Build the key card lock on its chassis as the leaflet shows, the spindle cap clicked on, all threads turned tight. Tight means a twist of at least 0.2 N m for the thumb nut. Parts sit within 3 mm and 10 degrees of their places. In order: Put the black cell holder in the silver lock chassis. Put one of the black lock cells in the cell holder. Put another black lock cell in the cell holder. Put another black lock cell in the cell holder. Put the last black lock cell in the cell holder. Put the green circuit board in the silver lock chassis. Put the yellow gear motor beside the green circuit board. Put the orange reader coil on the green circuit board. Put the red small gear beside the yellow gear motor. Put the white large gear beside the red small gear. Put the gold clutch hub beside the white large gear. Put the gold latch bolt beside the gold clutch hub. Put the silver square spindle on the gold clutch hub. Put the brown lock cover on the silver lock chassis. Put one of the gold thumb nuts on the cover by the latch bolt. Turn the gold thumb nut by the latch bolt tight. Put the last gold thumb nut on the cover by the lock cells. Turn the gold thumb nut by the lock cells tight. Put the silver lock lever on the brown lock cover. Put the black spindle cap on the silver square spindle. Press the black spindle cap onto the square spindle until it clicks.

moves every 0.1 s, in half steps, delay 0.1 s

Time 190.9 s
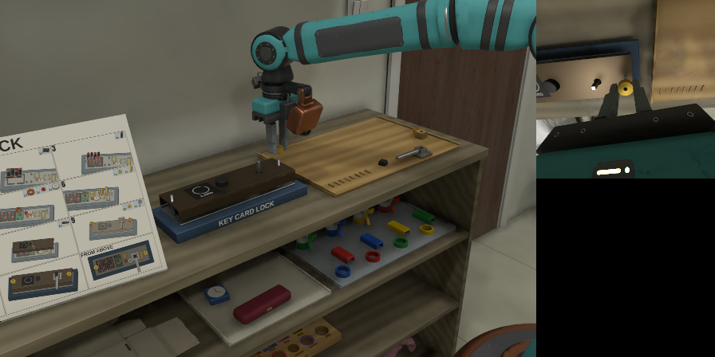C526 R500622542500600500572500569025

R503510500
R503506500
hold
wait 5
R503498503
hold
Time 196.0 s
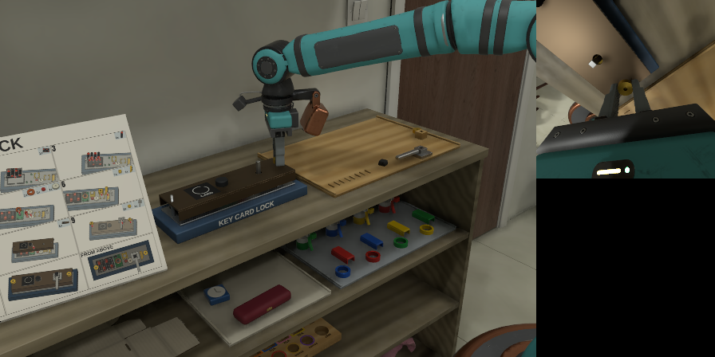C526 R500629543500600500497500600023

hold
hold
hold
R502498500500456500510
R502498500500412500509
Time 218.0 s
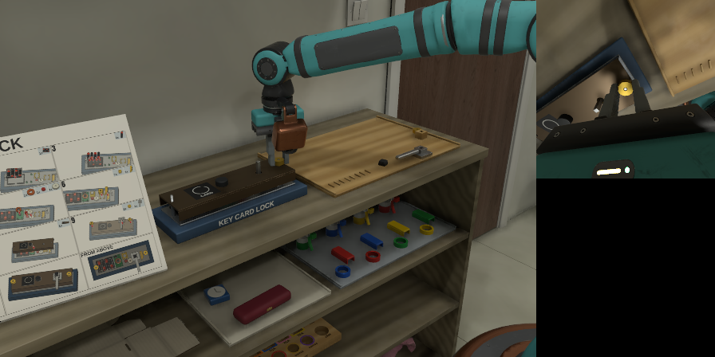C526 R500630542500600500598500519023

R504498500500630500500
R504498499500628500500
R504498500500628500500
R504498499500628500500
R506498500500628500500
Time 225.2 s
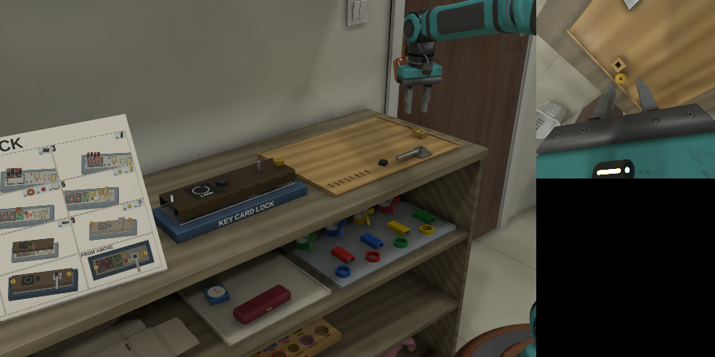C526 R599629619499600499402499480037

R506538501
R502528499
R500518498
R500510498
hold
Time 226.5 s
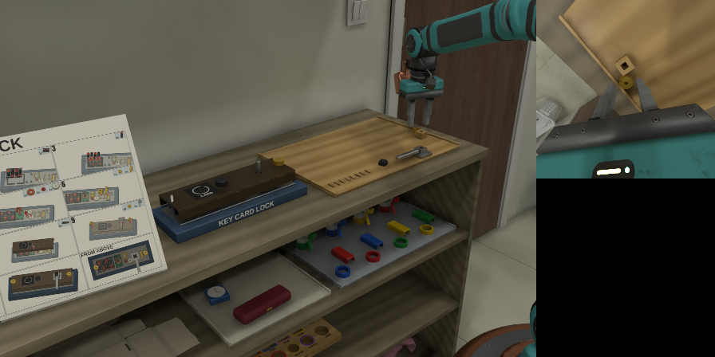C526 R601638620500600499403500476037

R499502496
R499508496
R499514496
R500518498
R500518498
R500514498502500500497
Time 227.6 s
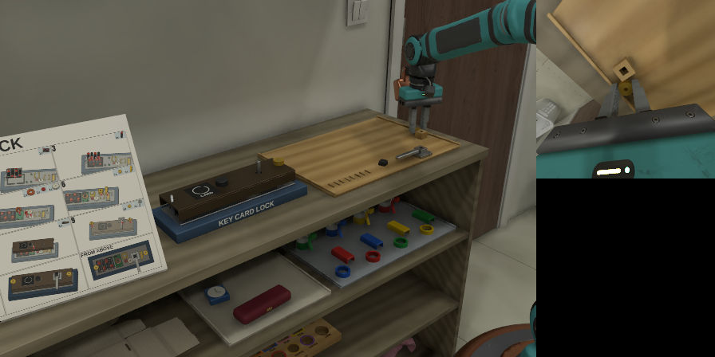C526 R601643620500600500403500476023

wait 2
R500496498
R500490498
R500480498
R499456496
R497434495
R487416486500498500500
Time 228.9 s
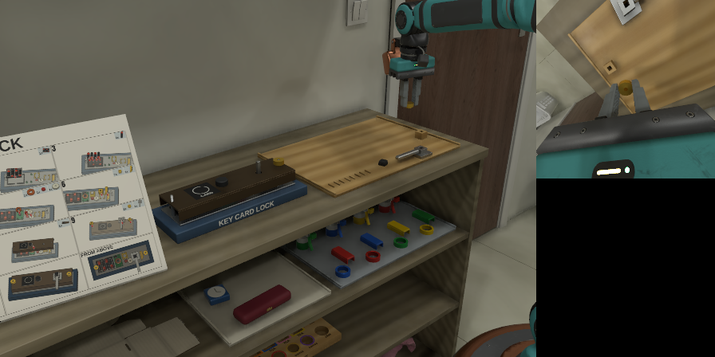C526 R589619612501600500405501469023

R381476405499478502500
R378488405499478502500
R376496405499476502500
R377500404499476502500
R377500404499476502500
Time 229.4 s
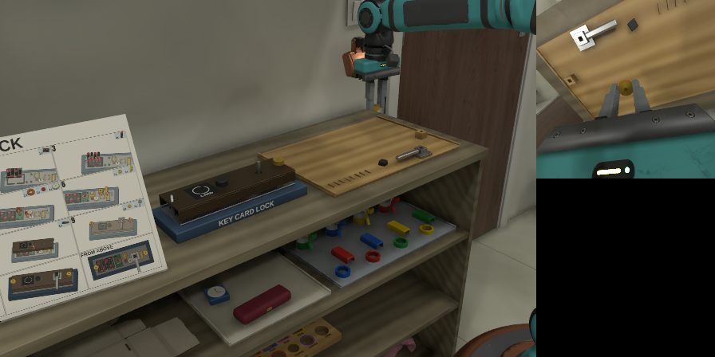C526 R561615591501600500413501452023

R378500404499478502500
R376500403499478502500
R378500405499476502500
R377500404499476502500
R378498406499476502500
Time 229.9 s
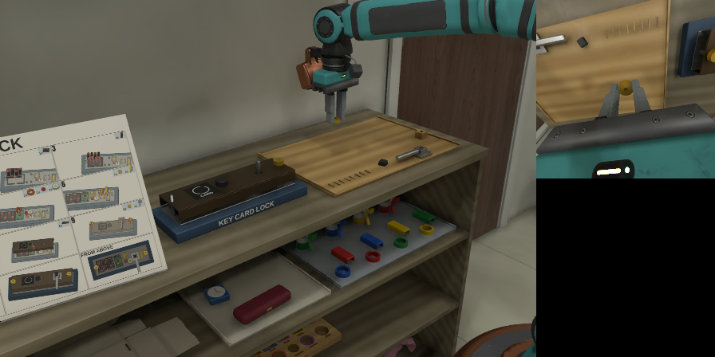C526 R533615569501600500423501436023

R377498404499478502500
R378500405499476501500
R376500406499476501500
R378500406499476501500
R377500405498478501500
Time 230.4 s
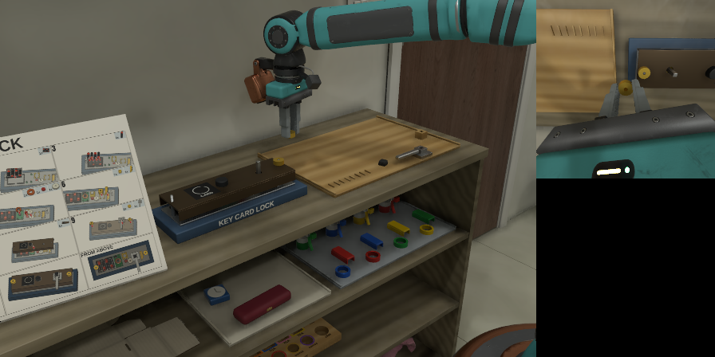C526 R505615547501600500437501423023

R377500406498478501500
R377500406498476501500
R377500407498476501500
R378500406498476501500
R378500406498478501500
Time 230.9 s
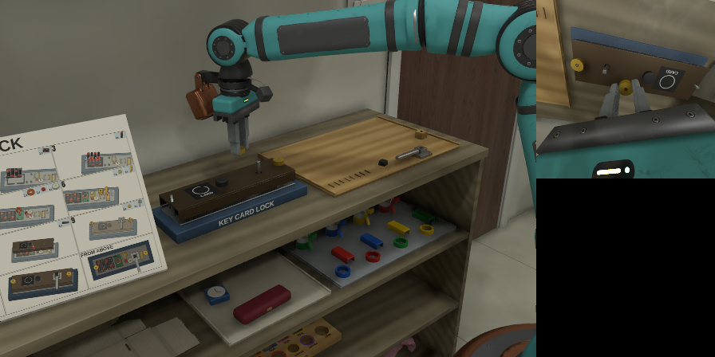C526 R476615526501600500452500412023

R381502409501478502500
R386506413501478502500
R401514423498480501500
R419520439498484501500
R446524460498490501500
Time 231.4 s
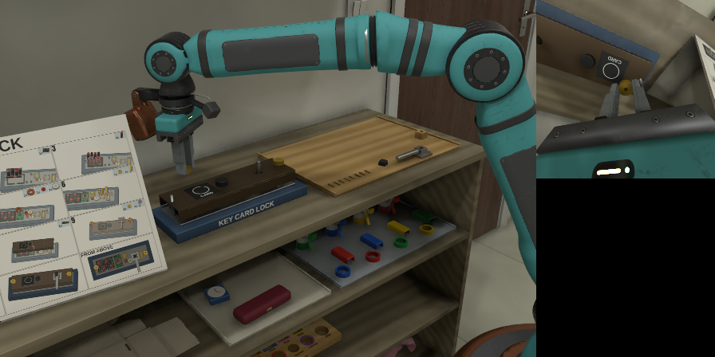C526 R450617506501600500468501405023

R469524476
R489522491
R499520496501498502500
R502514499
R504508499
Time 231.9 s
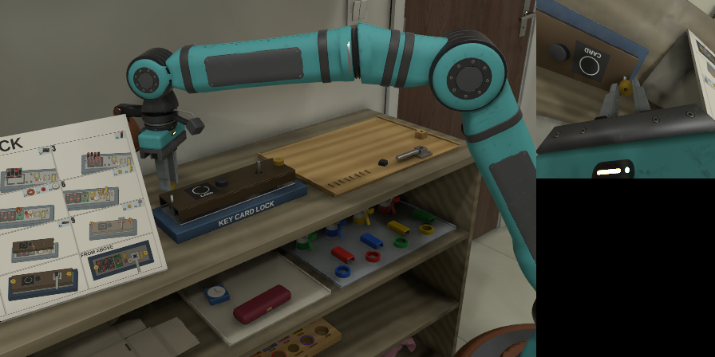C526 R444623501500600500472500404023

R502504501
hold
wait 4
R502496501
R503496503
hold
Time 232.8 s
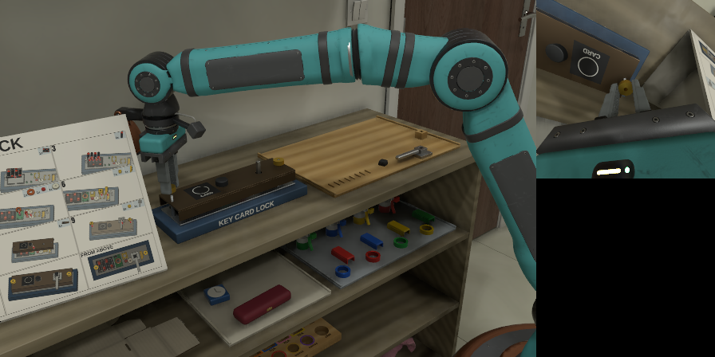C526 R444624501500600500472500404023

hold
R504496501
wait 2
R504500501
R504502501
R504504501
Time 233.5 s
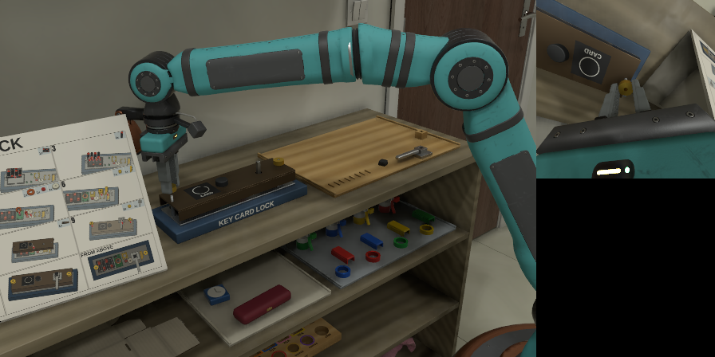C526 R444624502500600500472500404023

R504502499
R502504499
R502504499
R502508501
R504510501
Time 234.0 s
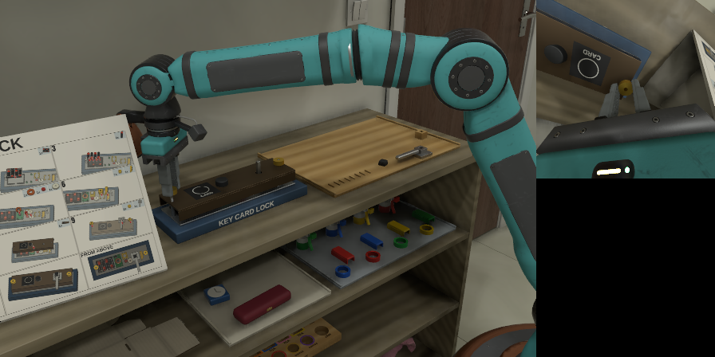C526 R444626502500600500472500404023

R502510501
R502506499500508500500
R502502501500546500500
R502500501500588500500
R503500501500618500500
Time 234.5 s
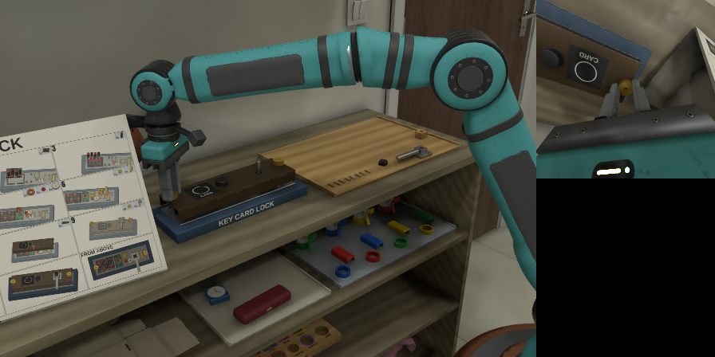C526 R444628502500600500463500407023

R503500501500626500500
R504500502500628500500
R503500502500626500500
R504500502500596500500
R505500503500552500500
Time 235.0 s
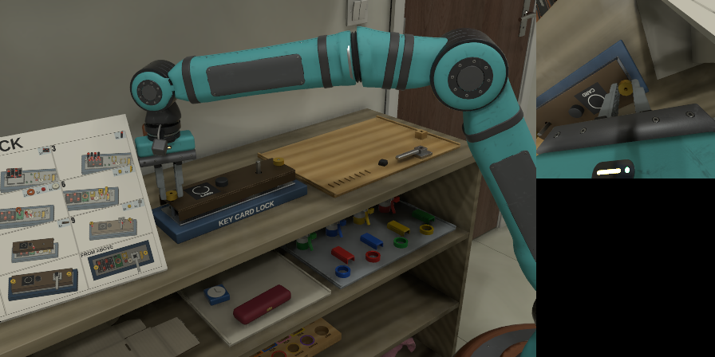C526 R444628501500600500402500478023

hold
hold
hold
R506498502500458498510
R506496502502416498509
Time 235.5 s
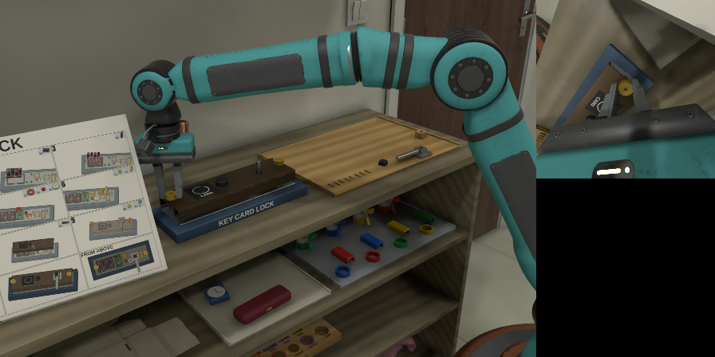C526 R444628501499600499400499501023

R504496502502388500500
R502496500500384500500
R502496501500384500500
R502496501500384500500
R503496500499384501500
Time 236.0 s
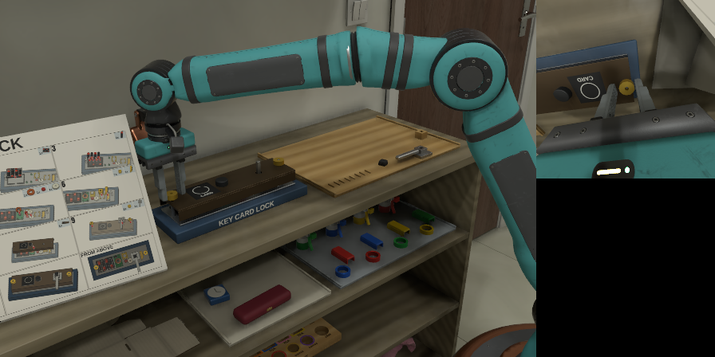C526 R445628502501600500429501429032

R503496501498390501500
R503496501500424500500
R502496500500470500481
R502498500500534500500
R504498500500582500500
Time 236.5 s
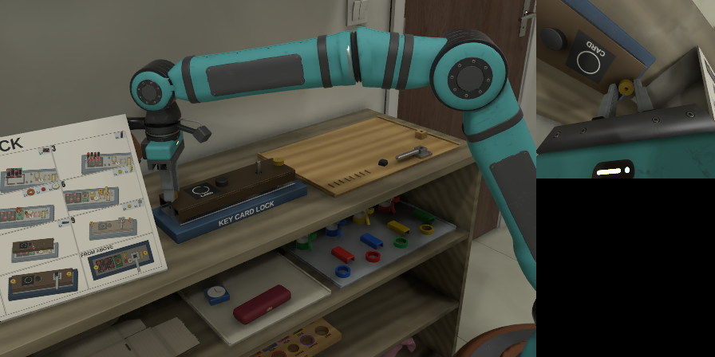C526 R444628502500600500492500400024

R504498501500608500500
R503498501500616500500
R503498501500618500500
R504498502500618500500
R503498503500616500500
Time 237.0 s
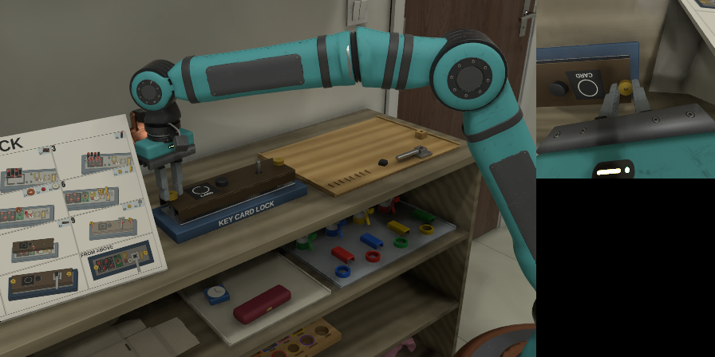C526 R444628501500600500424500435023

R503498502500610500500
R506498502503576499500
R506498503502530498510
R506498502502466500509
R504496502500420500500
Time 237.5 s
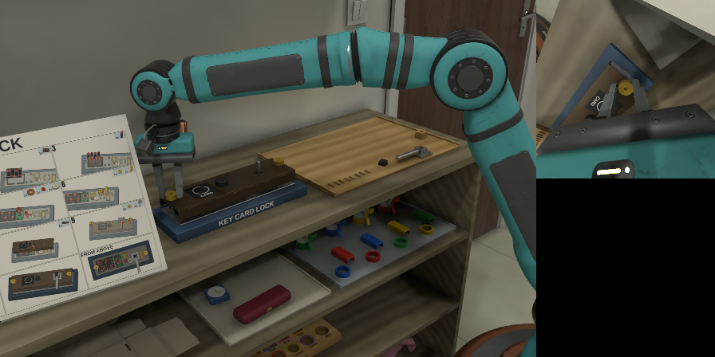C526 R444628502500600500400500499033

R502496500500392500500
R502498500500384500500
R503498499500382500500
R503496499500382500500
R503496500500384500500
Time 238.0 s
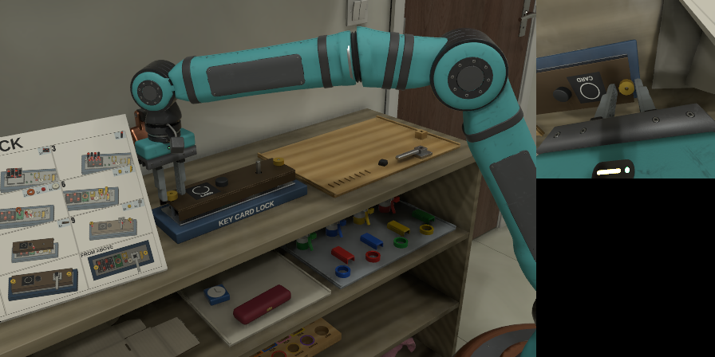C526 R445628502500600500430500429032

R503496501500392500500
R503496501500426500500
R502496501498470500481
R502498502498532500500
R502498500500580500500
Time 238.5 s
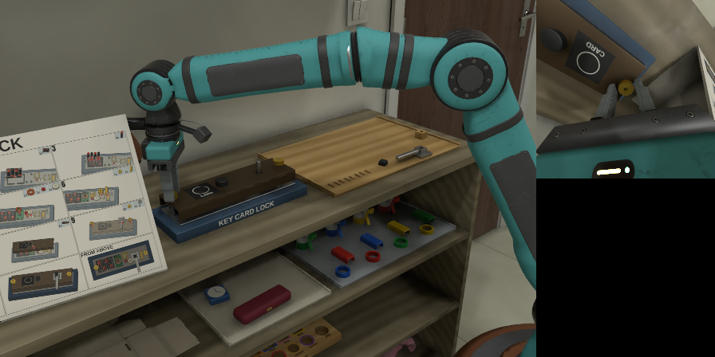C526 R445628502500600500492500400027

R502498500500610500500
R503498501500618500500
R503498501500618500500
R504498502502616499500
R503498503503616500500
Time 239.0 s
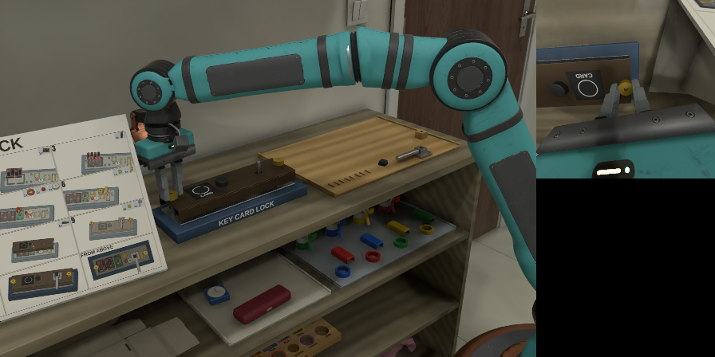C526 R444628501500600499424500435023

R503498502502610501500
R505498504500576500500
R506498503500528498510
R506498502500468498509
R504496502502420500500
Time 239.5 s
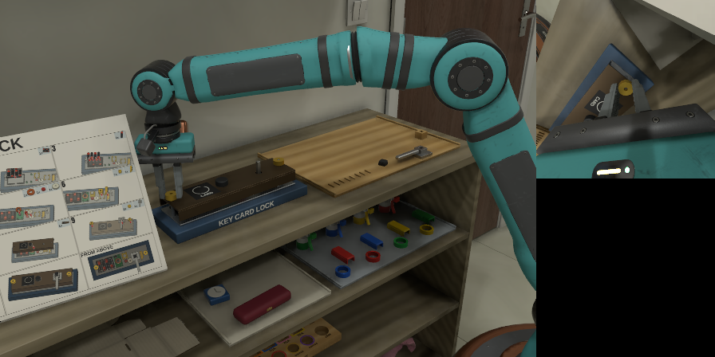C526 R444628501500600499400500499031

R502496500500392500500
R502496500500384500500
R502498501500382500500
R503496499499382502500
R503496500499384501500
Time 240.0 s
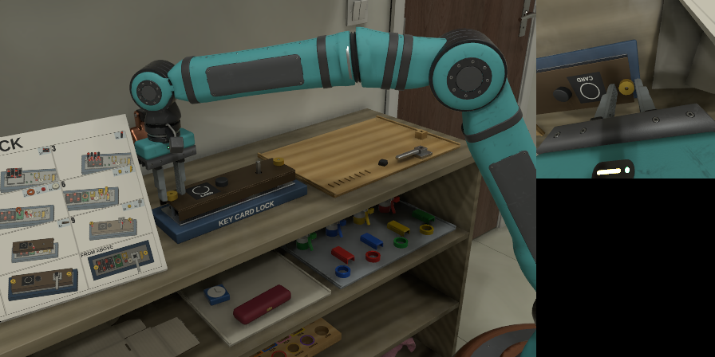C526 R444628502501600500429501429032

R503496501500392500500
R503498501500426500500
R502496500500470500481
R502496500500532502500
R502496500500580502500
